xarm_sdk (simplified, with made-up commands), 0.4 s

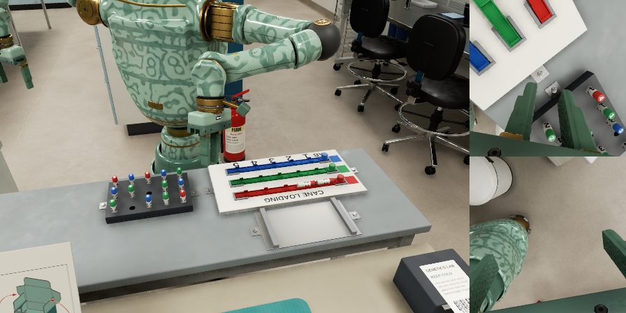R 319 -431 966, 0 0 -100, 0 -100 0, 110. L 436 351 942, 28 9 -96, 94 -22 26, 24. Base. Camera 1077 692 1457, -75 -32 -57, -39 92 0
right.set_servo_cartesian([319.4, -430.5, 966.1, 179.7, -0.1, -0.2])
right.set_gripper_position(850)
left.set_servo_cartesian([436.1, 351.0, 941.9, 164.9, -8.3, 78.8])
left.set_gripper_position(185)
base.move(0.0, 0.0, 0.0)

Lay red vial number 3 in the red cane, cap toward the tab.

right.set_servo_cartesian([319.3, -430.6, 965.8, 179.8, -0.1, -0.2])
left.set_servo_cartesian([463.5, 276.0, 938.6, 167.8, -22.3, 67.4])
base.move(-0.1, 0.0, 0.0)
